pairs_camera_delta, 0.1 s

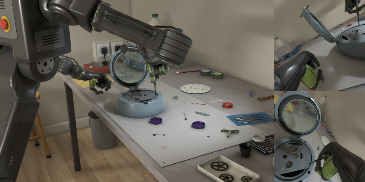R 79 -37 1402, 12 92 38, 34 -40 85, 0, tips 19 36 106, 19 53 108, 7 45 62, -10 43 56, -22 42 51. L -149 9 1599, 41 87 29, -78 50 -39, 3, tips 17 -34 107, 18 -60 107, 6 -43 74, -10 -40 66, -21 -39 59. Base. Camera 554, -4 -94 -33

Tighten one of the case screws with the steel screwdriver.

R: position x=+0 y=+0 z=+1 rotation rx=+0.0 ry=+0.0 rz=+0.1 thumb thumb_x=+1 thumb_y=+5 thumb_z=-2 index index_x=+0 index_y=-5 index_z=-3 ring ring_x=+0 ring_y=+0 ring_z=+0 little little_x=+0 little_y=+0 little_z=+0 | L: position x=+0 y=+0 z=+0 grip=+1 thumb thumb_x=+0 thumb_y=+0 thumb_z=+0 index index_x=+0 index_y=+0 index_z=+0 middle middle_x=+0 middle_y=+0 middle_z=-1 ring ring_x=+0 ring_y=+0 ring_z=+0 little little_x=+0 little_y=+0 little_z=+0 | base forward=+0 left=+0 turn_left=+0.0
